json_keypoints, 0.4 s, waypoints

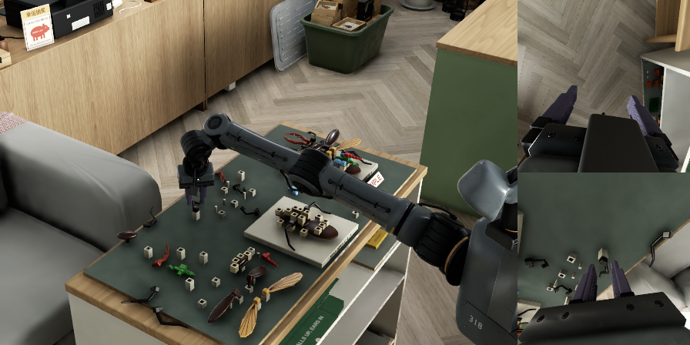R 323 -889 929, -10 -24 -96, 93 -37 0, 28. L 462 -37 707, 0 0 -100, 0 -100 0, 94. Base. Camera 1135 634 2110, -47 -70 -54, -84 55 2
{"right": {"points": [335.1, -859.7, 1045.1, 300.9, -880.2, 929.4, 345.3, -897.6, 929.2]}, "left": {"points": [461.9, -37.1, 827.2, 461.9, -94.1, 707.2, 461.9, 19.9, 707.1]}, "base": [0.0, 0.0, 0.000]}

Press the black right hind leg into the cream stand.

{"right": {"points": [333.7, -866.4, 1028.4, 299.8, -884.4, 912.2, 344.1, -902.2, 911.8]}, "left": {"points": [461.5, -36.7, 826.9, 461.5, -93.6, 706.9, 461.5, 20.4, 707.0]}, "base": [0.1, -0.2, 0.000]}
